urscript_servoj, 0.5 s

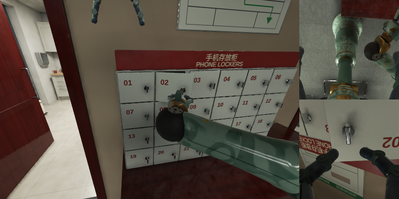R joints 22 29 -51 105 -54 -82 -6, 448 -182 1273, 86 -50 0, 50 86 0, 20, tips 0 -16 96, 0 15 97. L joints 113 13 -92 73 -70 99 -28, 413 -3 1471, 0 0 -100, 0 -100 0, 83, tips 0 50 96, 0 -49 97. Torso joints 727. Camera 122 -17 1396, 92 -17 -36, -18 -98 0
servoj([0.3793, 0.5089, -0.8853, 1.8369, -0.9499, -1.4295, -0.1032]) # right
rq_move(193) # right
set_thumb([0.000, -0.016, 0.096]) # right
set_index([0.000, 0.015, 0.097]) # right
servoj([1.9646, 0.2255, -1.6049, 1.2823, -1.2190, 1.7292, -0.4917]) # left
rq_move(0) # left
set_thumb([0.000, 0.050, 0.096]) # left
set_index([0.000, -0.049, 0.097]) # left
set_torso([0.727])

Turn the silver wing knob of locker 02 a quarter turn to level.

servoj([0.4547, 0.5110, -0.8426, 1.7035, -0.8900, -1.3194, -0.0700]) # right
set_index([0.000, 0.016, 0.097]) # right
servoj([1.9648, 0.2259, -1.6048, 1.2835, -1.2189, 1.7292, -0.4910]) # left
